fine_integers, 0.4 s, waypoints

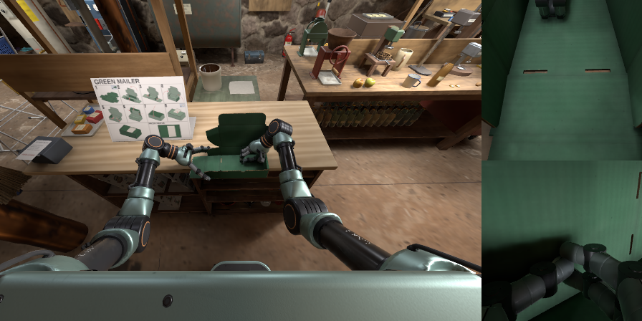R 582 -18 873, -1 56 -83, -3 83 56, 0, tips 0 1 141, 12 7 146, -12 6 145. L 558 148 886, 7 -82 -57, -100 -2 -9, 126, tips 0 77 145, 12 -75 146, -12 -75 146. Base. Head 0 53. Camera 122 0 1485, 60 0 -80, 0 -100 0
58173,-1829,87301,-454,29994,9237,0,0,103,14127,1151,673,14554,-1152,596,14521,55843,14823,88571,16497,-16931,9555,12610,0,7675,14454,1151,-7506,14574,-1151,-7486,14582,0,0,0,-2,9265

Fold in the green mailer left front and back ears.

58045,-1692,85822,-370,30132,9031,0,0,-205,14308,1151,57,14430,-1151,308,14457,56030,14725,88447,16507,-16906,9540,12610,0,7968,14263,1152,-7214,14619,-1152,-5969,14706,-1,-6,-3,-9,9264
